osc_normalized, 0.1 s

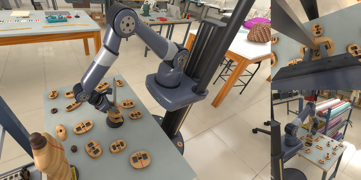R 411 6 866, -67 -2 -74, -2 100 -1, 27. Base. Camera 586 499 1448, -40 -65 -65, -89 45 9

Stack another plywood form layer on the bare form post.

[-0.003, -0.004, -0.055, 0.000, 0.000, 0.000, 1.00, 0.000, 0.000, 0.000]
